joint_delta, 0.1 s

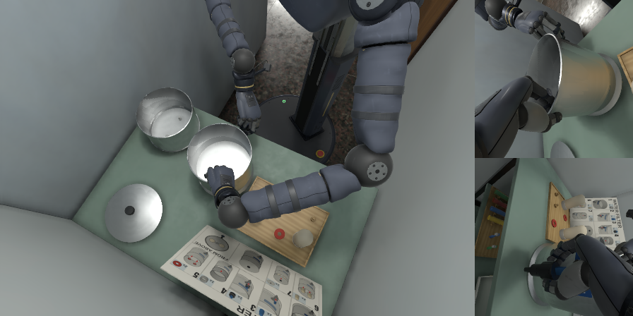R joints 26 17 -82 104 13 -50 -15, 330 114 116, 43 3 -90, -7 100 0, 27, tips 15 25 124, 24 69 126, 7 67 125, -10 40 60, -21 40 54. L joints 31 48 -39 77 101 -76 -128, 510 275 175, 39 -26 -88, 55 83 0, 0, tips 15 -41 124, 23 -54 125, 6 -54 125, -10 -43 56, -22 -42 51. Torso joints 856. Base. Camera 508 519 995, -11 -33 -94, -88 46 -6

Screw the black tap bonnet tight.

R410455549499334419610485t502518495i498490498m499491497r500500499l500501498 L499500500501500501501500t503480491i499506498m499511494r500500500l500500500 B500500500
